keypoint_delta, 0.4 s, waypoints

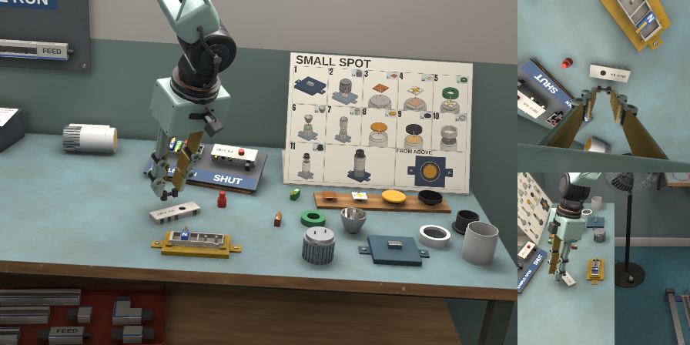R -146 628 1274, -22 94 28, -80 -1 -60, 37. Camera 688, 3 42 90, 100 -6 0

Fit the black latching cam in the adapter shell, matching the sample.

R507467475531510466520505510
